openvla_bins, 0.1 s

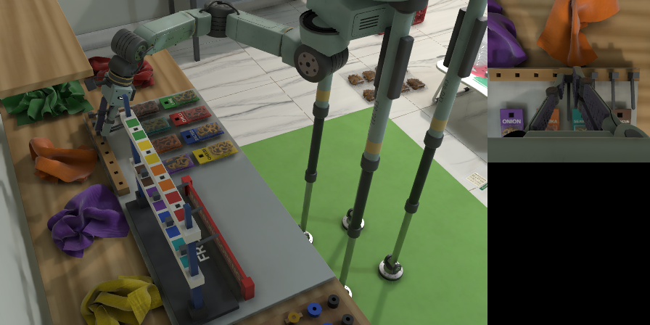R -378 -95 1400, -38 79 48, -44 -61 66, 13. Base. Camera 1742, 0 -73 -68

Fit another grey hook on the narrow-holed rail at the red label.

139 124 113 128 129 127 0 128 128 128
